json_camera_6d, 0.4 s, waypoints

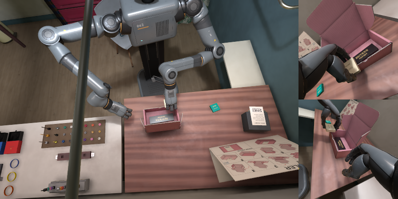R -139 61 993, 25 13 96, 80 53 -27, 26, tips 17 25 124, 25 68 125, 6 68 125, -14 68 121. L 119 24 986, 10 33 94, -11 -93 34, 51, tips 17 -9 124, 26 -76 125, 6 -76 124, -15 -76 121. Base. Camera 1858, -10 -34 -94
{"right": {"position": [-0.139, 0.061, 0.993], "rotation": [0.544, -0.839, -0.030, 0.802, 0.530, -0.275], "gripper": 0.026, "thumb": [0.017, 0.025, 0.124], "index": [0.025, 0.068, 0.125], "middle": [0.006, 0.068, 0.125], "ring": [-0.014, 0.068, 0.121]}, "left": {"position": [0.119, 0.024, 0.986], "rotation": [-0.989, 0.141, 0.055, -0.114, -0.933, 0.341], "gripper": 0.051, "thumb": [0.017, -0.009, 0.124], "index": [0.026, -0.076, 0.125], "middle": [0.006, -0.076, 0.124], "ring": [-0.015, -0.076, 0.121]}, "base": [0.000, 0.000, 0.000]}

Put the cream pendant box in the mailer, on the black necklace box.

{"right": {"position": [-0.139, 0.061, 0.994], "rotation": [0.544, -0.839, -0.031, 0.802, 0.530, -0.275], "gripper": 0.026, "thumb": [0.018, 0.025, 0.124], "index": [0.025, 0.068, 0.125], "middle": [0.006, 0.068, 0.125], "ring": [-0.014, 0.069, 0.121]}, "left": {"position": [0.036, 0.094, 0.985], "rotation": [-0.990, 0.132, 0.058, -0.104, -0.932, 0.346], "gripper": 0.037, "thumb": [0.017, -0.015, 0.124], "index": [0.026, -0.074, 0.125], "middle": [0.006, -0.075, 0.124], "ring": [-0.015, -0.074, 0.121]}, "base": [0.000, 0.000, 0.000]}
